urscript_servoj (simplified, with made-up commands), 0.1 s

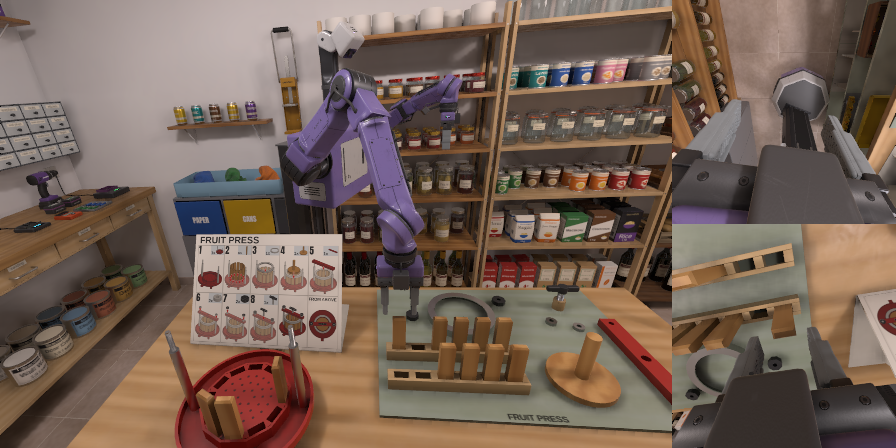R joints 138 6 -29 103 36 -45 33, 452 -449 156, 0 0 -100, -92 -39 0, 52. L joints 159 75 49 121 -15 -132 104, 375 320 382, 0 0 -100, 22 -97 0, 94. Torso joints 836. Base. Camera 642 -1009 625, -48 78 -40, 87 49 -7
right: servoj([2.4100, 0.1091, -0.5119, 1.8056, 0.6266, -0.7885, 0.5763])
right: rq_move(114)
left: servoj([2.7692, 1.3115, 0.8484, 2.1113, -0.2698, -2.3008, 1.8214])
left: rq_move(0)
set_torso([0.836])
set_base([0.000, 0.000, 0.0000])

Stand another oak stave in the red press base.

right: servoj([2.3486, 0.1440, -0.4898, 1.7884, 0.6234, -0.7250, 0.5440])
left: servoj([2.7694, 1.3096, 0.8488, 2.1117, -0.2691, -2.2998, 1.8222])
